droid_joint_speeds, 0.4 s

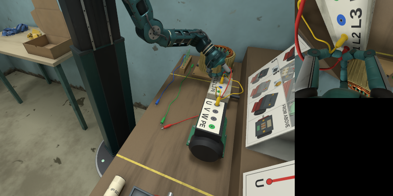R joints -77 16 62 -63 -66 -57, 313 441 864, 35 40 -85, -92 29 -25, 5, tips 0 -14 138, 4 2 132, -12 7 138. Torso joints 812. Base. Camera 627 -317 1355, -59 47 -65, 65 76 -5

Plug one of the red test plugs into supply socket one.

[0.00, 0.00, 0.00, 0.00, 0.00, 0.00, 0.98, 0.000, -0.021, 0.009, 0.023, 0.014, 0.010, -0.022, 0.013, 0.012, 0.000, 0.000, 0.000, 0.000]
